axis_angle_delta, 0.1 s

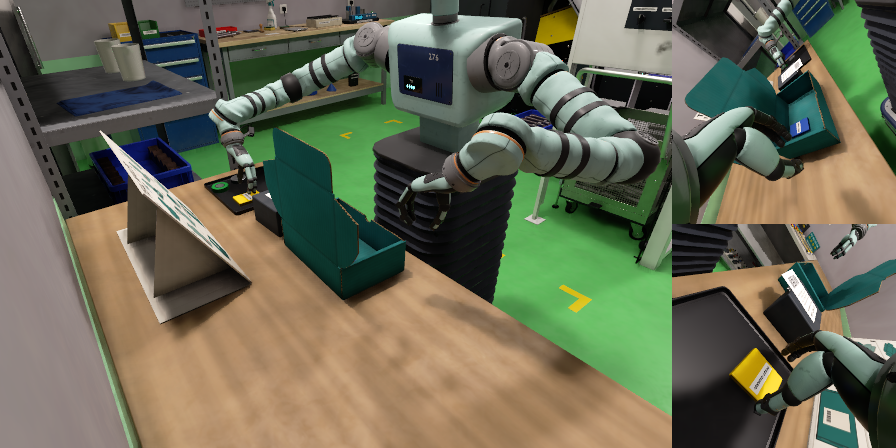R 520 -262 851, 14 0 -99, 2 100 0, 70, tips 13 -2 105, 18 80 106, 3 80 105. L 432 327 965, 3 -8 -100, -37 93 -9, 30, tips 12 -18 104, 18 -60 105, 3 -60 105. Base. Camera 926 765 1355, -49 -70 -52, -81 59 -4

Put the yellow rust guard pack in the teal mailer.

right position: 0.0 0.0 -1.3; rotation: -0.78 -0.48 -0.39 0.1; thumb: 0.0 0.0 0.0; index: 0.0 0.0 0.0; middle: 0.0 0.0 0.0
left gripper: 3.0; thumb: 0.0 0.0 0.0; index: 0.0 0.0 0.0
base: 0.0 0.0 0.0
